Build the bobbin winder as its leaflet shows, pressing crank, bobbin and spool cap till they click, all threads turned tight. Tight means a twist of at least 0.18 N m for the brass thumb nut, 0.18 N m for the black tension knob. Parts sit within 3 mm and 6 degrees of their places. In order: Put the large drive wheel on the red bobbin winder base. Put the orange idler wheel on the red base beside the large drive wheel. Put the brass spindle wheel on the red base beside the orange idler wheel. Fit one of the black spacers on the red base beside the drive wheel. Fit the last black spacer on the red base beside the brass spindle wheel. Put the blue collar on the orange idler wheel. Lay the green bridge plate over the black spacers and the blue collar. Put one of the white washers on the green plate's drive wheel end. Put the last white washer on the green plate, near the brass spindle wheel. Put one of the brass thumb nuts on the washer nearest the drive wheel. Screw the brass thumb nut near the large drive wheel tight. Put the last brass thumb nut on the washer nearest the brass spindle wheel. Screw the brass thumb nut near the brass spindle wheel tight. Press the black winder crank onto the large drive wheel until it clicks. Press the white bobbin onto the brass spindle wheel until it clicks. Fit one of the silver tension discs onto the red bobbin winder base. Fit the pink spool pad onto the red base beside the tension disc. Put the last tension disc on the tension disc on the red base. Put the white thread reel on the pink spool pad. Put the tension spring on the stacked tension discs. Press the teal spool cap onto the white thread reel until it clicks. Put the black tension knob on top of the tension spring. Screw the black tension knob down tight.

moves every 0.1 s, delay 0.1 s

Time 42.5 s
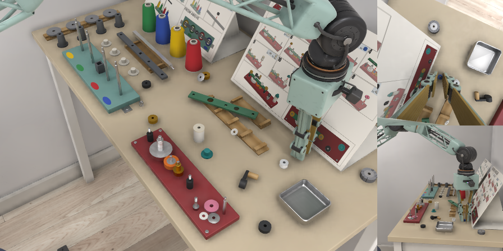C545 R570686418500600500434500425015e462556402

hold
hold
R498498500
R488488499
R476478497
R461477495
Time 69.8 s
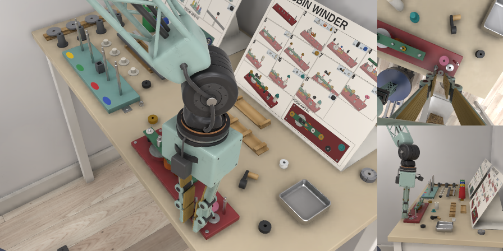C545 R503682368493599492575500434018e431510377

hold
R499505500500500501491
R500505500500500501500
R500505500500500501505
R500506500500500500511
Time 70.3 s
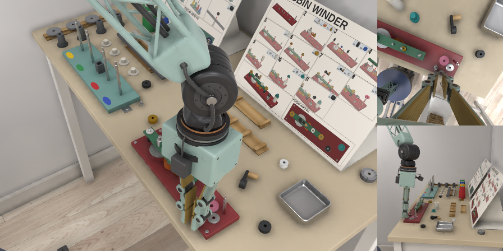C545 R503682369493599492575500434006e431510378

hold
hold
R500505500499500501500
hold
hold
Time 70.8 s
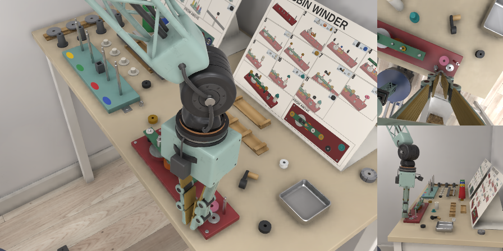C545 R503682369494600492575500434015e431510378

R500500500500500500500
hold
hold
hold
hold
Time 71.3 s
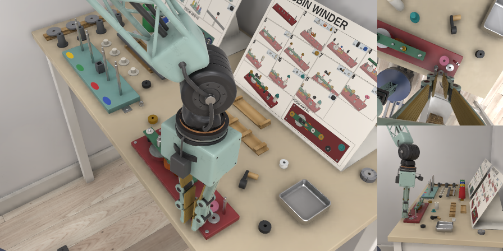C545 R503682369493599492575500434017e431509378

R501501500500500500511
hold
hold
hold
R500500500
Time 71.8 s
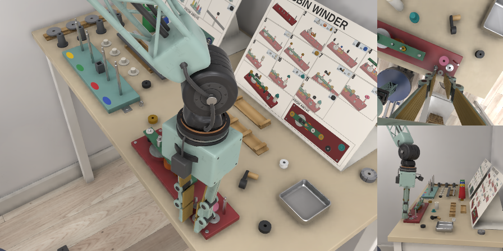C545 R503682369493599492575500434028e431510378

R500498500
R500495500
R500492500
R500492500
R500495500
